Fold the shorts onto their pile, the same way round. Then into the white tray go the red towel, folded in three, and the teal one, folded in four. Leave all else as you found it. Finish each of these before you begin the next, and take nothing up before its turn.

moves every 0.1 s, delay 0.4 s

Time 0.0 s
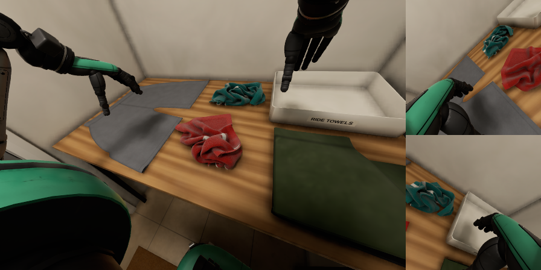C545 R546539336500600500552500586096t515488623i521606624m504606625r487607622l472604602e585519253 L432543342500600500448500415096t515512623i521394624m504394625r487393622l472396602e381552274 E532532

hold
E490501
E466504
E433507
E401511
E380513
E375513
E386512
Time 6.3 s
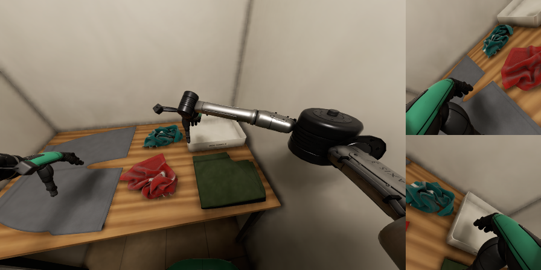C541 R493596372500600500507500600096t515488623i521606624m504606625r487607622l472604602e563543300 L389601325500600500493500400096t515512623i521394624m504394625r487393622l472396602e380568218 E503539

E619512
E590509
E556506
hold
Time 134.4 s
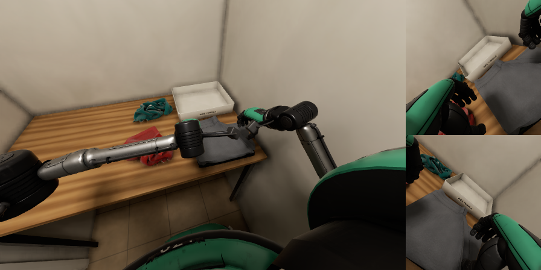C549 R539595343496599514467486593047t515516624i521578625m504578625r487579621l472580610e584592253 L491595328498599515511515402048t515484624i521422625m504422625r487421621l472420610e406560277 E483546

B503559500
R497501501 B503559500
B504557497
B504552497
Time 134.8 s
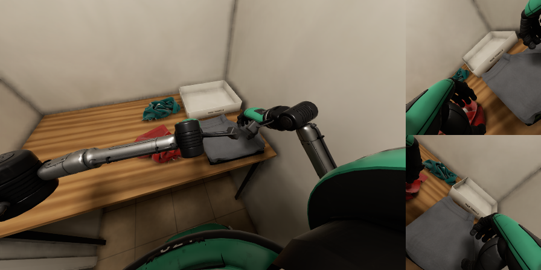C549 R539595343496599514467486593047t515516624i521578625m504578625r487579621l472580610e586592253 L491594328498599515511515402048t515484624i521422625m504422625r487421621l472420610e409560278 E483546

B502543500
B500531501
R503502498 B499517501
hold
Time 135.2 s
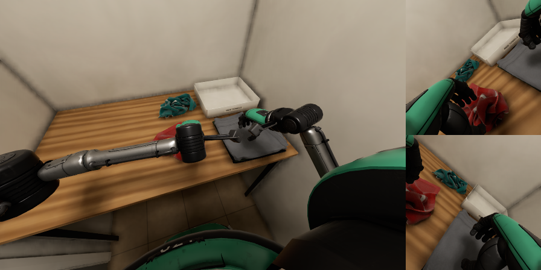C551 R541596337496599512466487593047t515516624i521578625m504578625r487579621l472580610e589592241 L493596323499599513511513402048t515484624i521422625m504422625r487421621l472420610e412560269 E483546

hold
hold
hold
hold
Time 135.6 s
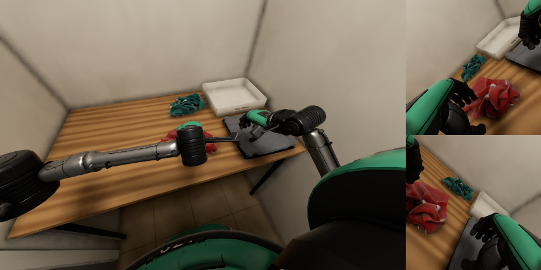C550 R541595337497599514466486593047t515516624i521578625m504578625r487579621l472580610e587592243 L494595323499599515511515402048t515484624i521422625m504422625r487421621l472420610e410560273 E483546

hold
hold
hold
hold
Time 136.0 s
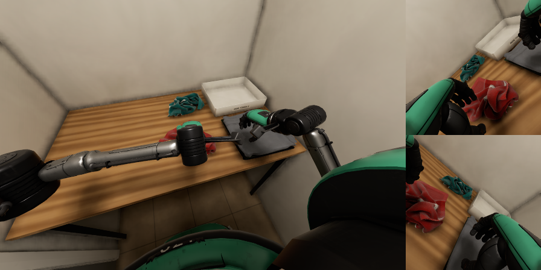C550 R541595337496599514467486593047t515516624i521578625m504578625r487579621l472580610e585592242 L493595323499599514511515402048t515484624i521422625m504422625r487421621l472420610e408560272 E483546

hold
R498499498 L498500497 E504500
E518500
E534500
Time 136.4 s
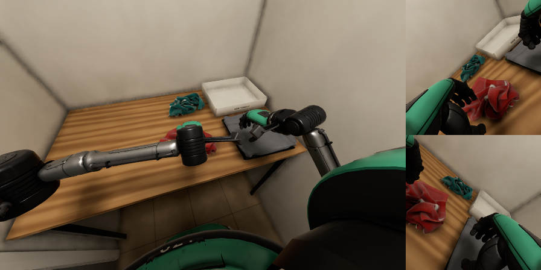C550 R541595337496599514467486593047t515516624i521578625m504578625r487579621l472580610e585592242 L493595323499599514511514402048t515484624i521422625m504422625r487421621l472420610e409560271 E483546

E537500
hold
hold
hold
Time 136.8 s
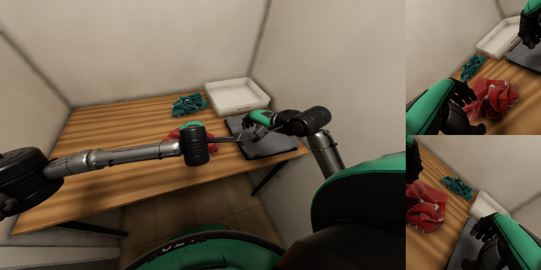C550 R545595335497599514470486594047t515516624i521578625m504578625r487579621l472580610e586592239 L497595322499599514508514401048t515484624i521422625m504422625r487421621l472420610e410560275 E485546

hold
hold
hold
hold
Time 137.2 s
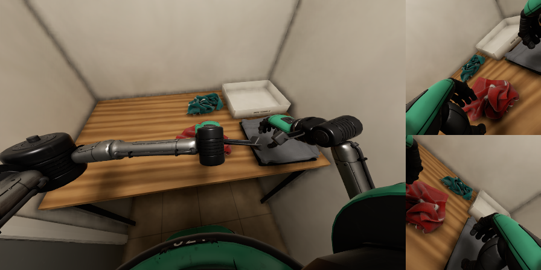C550 R556595330498599514480486597047t515516624i521578625m504578625r487579621l472580610e586592229 L506595322501599514497514401048t515484624i521422625m504422625r487421621l472420610e415560284 E491546

R495501503 L494500501500499500500
R491501509500499500500 L488500503500498500500
R486502516499497500500 L480500505499496500500
R482503521498496500500 L475500507499495500500
R479503526498495500500 L470500509499494500500
R477504529499495499500 L467500510499493500500
R475505529499495499500 L467500510498493500500e495494500
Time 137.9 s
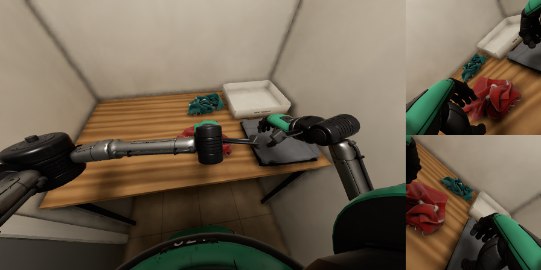C550 R555595332498599514480486597047t515516624i521578625m504578625r487579621l472580610e586593232 L504594323500599514498514401048t515484624i521422625m504422625r487421621l472420610e414560284 E491546

R475506528499495500500t501501500r500499500 L467500510498493500500e496493501
R475507528499494500500t501500500i500499500m500499500 L468500510499493500500
R475508527499494500500 L469501510499494500500
R475508526499495500500 L470501509499494500500
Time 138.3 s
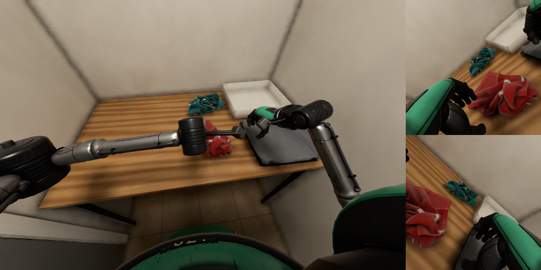C550 R547596343497599511474489596047t515516624i521578625m504578625r487579621l472580610e586592247 L493594327499599513507513401048t515484624i521422625m504422625r487421621l472420610e406559280 E491546

R475508526499495500500 L470501509499494500500
R475509525499494500500 L471501509499494500500
R476511524499494500500 L471501509499494499500
R476514523499495500500 L472502508499495499500e502495504
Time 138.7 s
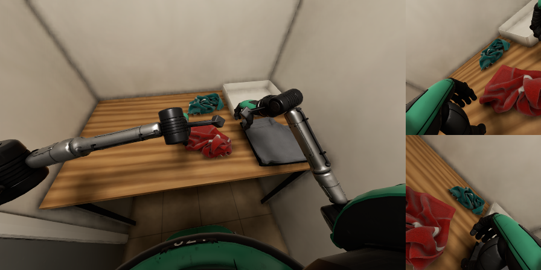C550 R537599355497600508466491594046t515516624i521577625m504578625r487578621l472580610e581591261 L480594332498599510516510402048t515484624i521422625m504422625r487421621l472420610e398558276 E491546

R475516522500495499500 L473503508499495500500e503495505
R475518521500495499500 L474503508499495500500e505497506
R476520521500495500500 L475504507500495500500e505499506
R476523520499494500500 L476505507500495499500
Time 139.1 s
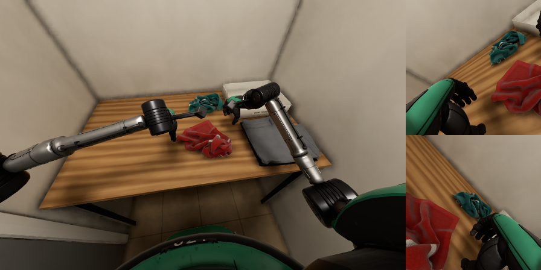C550 R528603367497600505458494591046t515516624i521577625m504577625r487578621l472580610e573589272 L468594336498600508525508404048t515484624i521422625m504422625r487421621l472420610e392557272 E491546

R476524519500494500500 L476506507499495499500
R477522517500495500500 L478506506499496500500
R480520513500496500500 L481505505500497500500
R485516509500497500500 L486503503500497500500
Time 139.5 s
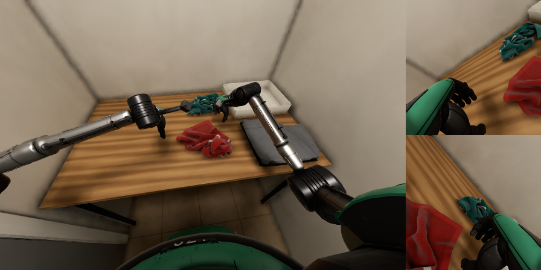C550 R518610377498600504452496588046t515516624i521577625m504577625r487578621l472580610e565587280 L458595340498600506532507406048t515484624i521422625m504422625r487421621l472420610e387555268 E491546

R490512505 L490503501
R494506501501499500500 L495502500
hold
hold
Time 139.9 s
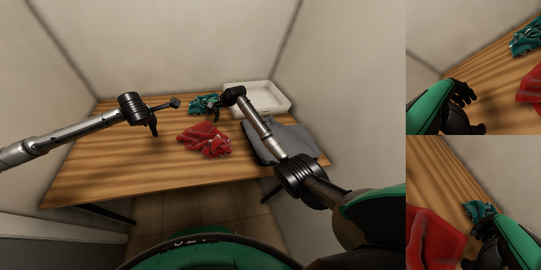C550 R509619385498600502445497584046t515516624i521577625m504577625r487578621l472580610e556584287 L449597343498600505538506408048t515484624i521422625m504422625r487421621l472420610e385554265 E491546

hold
hold
hold
L498501498
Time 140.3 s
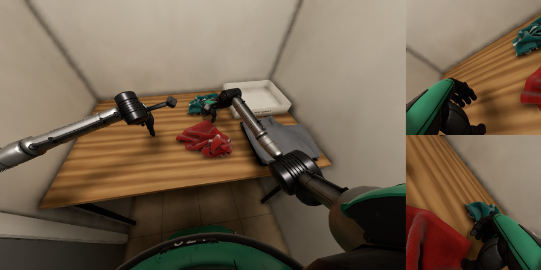C550 R507622387498600502444497583046t515516624i521577625m504577625r487578621l472580610e554583288 L447597344498600505539505408048t515484624i521422625m504422625r487421621l472420610e384554265 E491546

R500500496 L498501497
hold
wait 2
R498502498
R498504498
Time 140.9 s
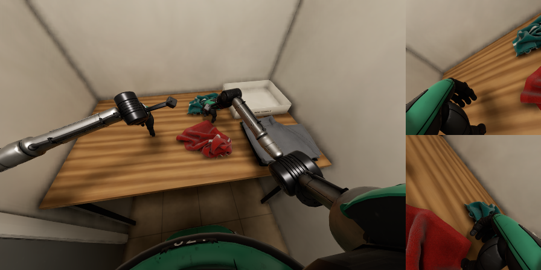C550 R507622387498600503444497583046t515516624i521577625m504577625r487578621l472580610e554583288 L447597344497600505539505408048t515484624i521422625m504422625r487421621l472420610e384554265 E491546

R497508498500501499500
R497510498
R496512498499501499500
R496513499
R495513499500501500500
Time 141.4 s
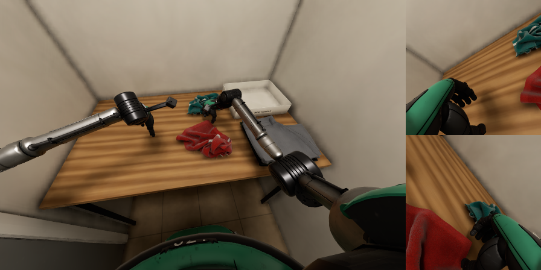C550 R507622387498600503444496583046t515516624i521577625m504577625r487578621l472580610e554583288 L447597344497600505539505408048t515484624i521422625m504422625r487421621l472420610e384554265 E491546

R496511498
R497508498500501499500e504493506
R498506498500501499500e506492507
Re504493506
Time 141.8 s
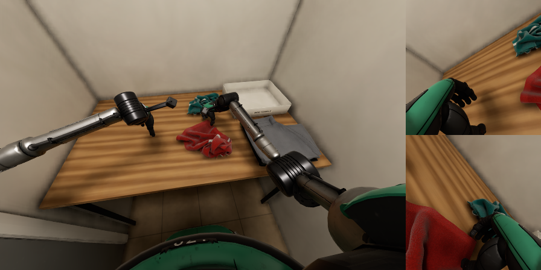C550 R505627387499600502445498584046t515516624i521577625m504577625r487578621l472580610e552583288 L447597344497600505539505408048t515484624i521422625m504422625r487421621l472420610e384554265 E491546

hold
hold
hold
R499501498
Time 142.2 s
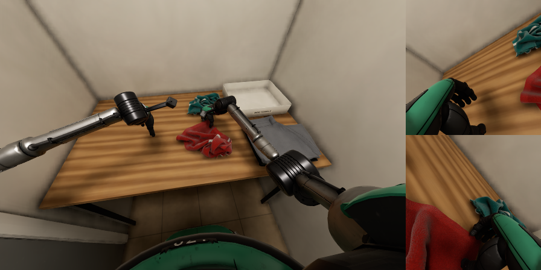C550 R504631387499600502446498584046t515516624i521577625m504577625r487578621l472580610e552583288 L447597344497600505539505408048t515484624i521422625m504422625r487421621l472420610e384554265 E491546

R499502498
R499503498
R499504497
R499504497
R499504498
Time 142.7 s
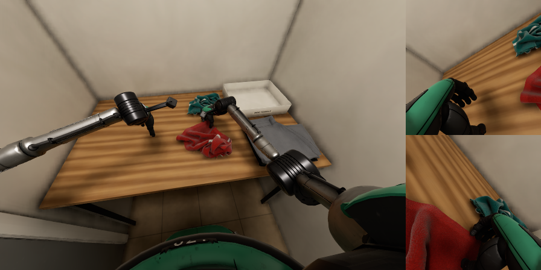C550 R504632387499600502446498584046t515516624i521577625m504577625r487578621l472580610e552583288 L447597344497600505539505408048t515484624i521422625m504422625r487421621l472420610e384554265 E491546

R499504498
R499504498
R499505498t499501500
hold
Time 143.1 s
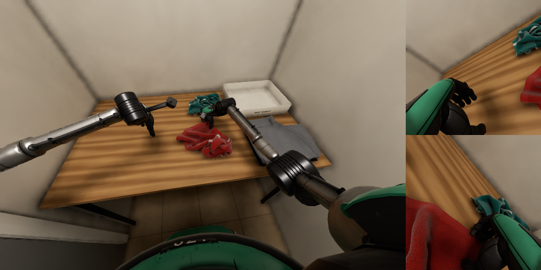C550 R504633387499600502446498584046t515516624i521577625m504577625r487578621l472580610e552583288 L447597344497600505539505408048t515484624i521422625m504422625r487421621l472420610e384554265 E491546

Ri500501501
hold
Rm501501501
hold
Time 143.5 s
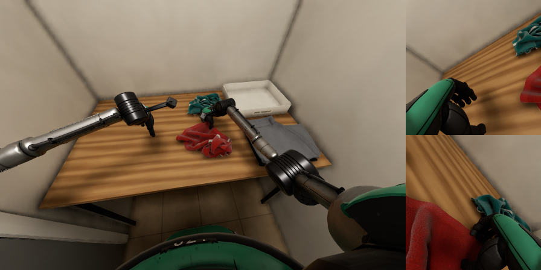C550 R504634388499600502447498584047t515515624i521577625m504577625r487578621l472580610e552583289 L447597344497600505539506408048t515484624i521422625m504422625r487421621l472420610e384554265 E491546

Rt500502501
R500505497
Rt500503500
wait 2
Rt500504499i500497499m499499499r500495500l500496500
Rt500510499i500494499m500497499r500493500l500493500
Rt501517498i500491499m500495499
Rt501518497i500491499m500495499l500496500
Rt502520495i500489498m500493499r500497500l500496500
Rt501509498i500493499m500494500r500495500l500495500
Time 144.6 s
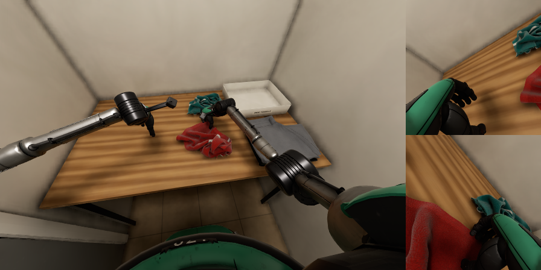C550 R504634387499600502447498584046t515516624i521577626m504577625r487576621l472579610e552583289 L447597344497600505539506408048t515484624i521422625m504422625r487421621l472420610e384554265 E491546

R499504497t500501500r500494500l500495500
Rt499495502i500499501r500495500l500495500
R500505496t499494502i500500501m500499501r500496500l500496500
Rt499494502i500501501l500497500
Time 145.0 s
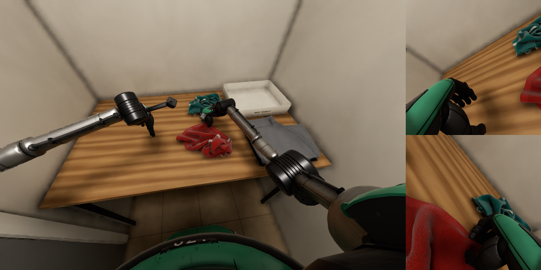C550 R504634387499600502446498584018t516535621i521566624m504571624r487570621l472572610e552583288 L447597344497600505539506408048t515484624i521422625m504422625r487421621l472420610e384554265 E491546

Rm500499501r500498500l500497500
Rt500495502r500498500
Rr500499500l500500499
Rt500494502i500503501m500501501r500503500l500504500
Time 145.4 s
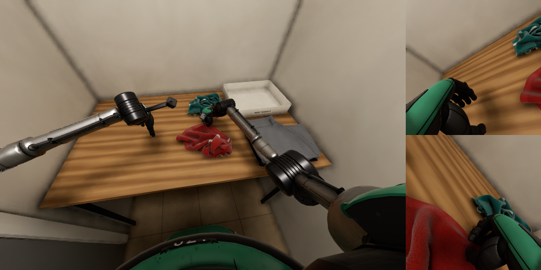C550 R504634388499600503446497584014t516536622i521563624m504567624r487564621l472566610e552583288 L447597344497600505539506408048t515484624i521422625m504422625r487421621l472420610e384554265 E491546

Rt500492502i500505501m500503501r500507500l500507500
Rr500507500l500507500
Rt499491501i500505500m500503500
R500506497t499490501i501505500m500503500
Rt499490501m500503500
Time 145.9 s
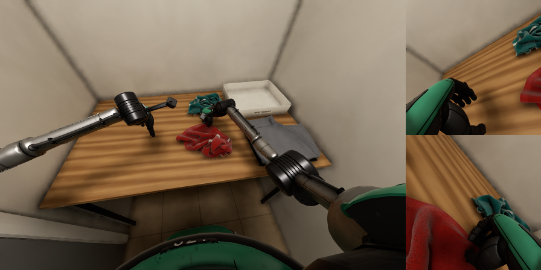C550 R504634388499600503446497584017t516533623i521564625m504566625r487563621l472566609e552583288 L447597344497600505539506408048t515484624i521422625m504422625r487421621l472420610e384554265 E491546

Rt500490502m499503501
Rt500497501i500501500m500502501r500497500l500496500
Rt501508499i499496500m500498500r500496500
R501505496t502519495i499490498m500495499
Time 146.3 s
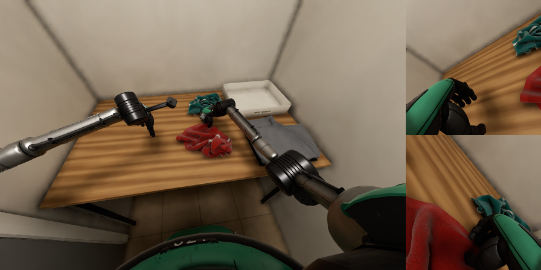C550 R504634388499600502446497584025t515528623i521569625m504568625r487569621l472571609e552583288 L447597344497600505539506408048t515484624i521422625m504422625r487421621l472420610e384554265 E491546

Rt503527491i499486497m500493498
Rt503526488i500485495m500491497r500497500l501497500
R499504497t501514494i500490497m500494499r500496500l501496500
R500504497t501507498i500493498m500497500l500496500
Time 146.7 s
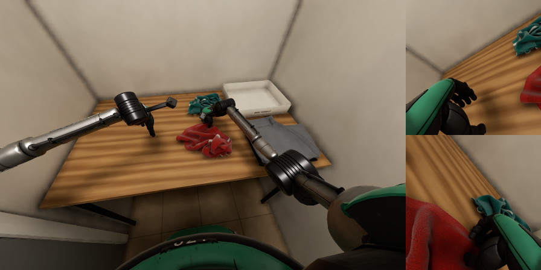C550 R504634388499600502446498584023t515530623i521568625m504568625r487566621l472568609e551583289 L447597344497600505539506408048t515484624i521422625m504422625r487421621l472420610e384554265 E491546

Rt500503500i500495499m500499501r500498500l500497500
R499505497t499499501i500496500r500498500l500497500
Rt499496502i500497500m500500501r500498500
Rt499495502i500498500r500498500l500498500
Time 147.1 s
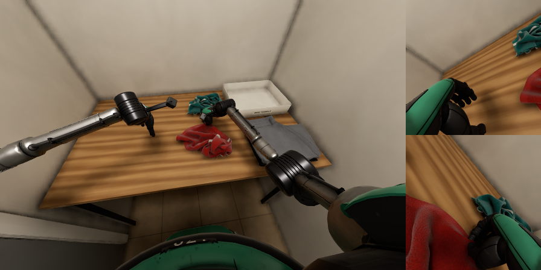C550 R504634387499600502446497584000t517546619i521561624m504561623r487562621l473564609e552583288 L447597344497600505539506408048t515484624i521422625m504422625r487421621l472420610e384554265 E491546

Rt499495502i500499500r500498500
Rt500501500i500498499m500500501
Rt501507498i500495499m500498500
Rt502515494i500491497m500496499
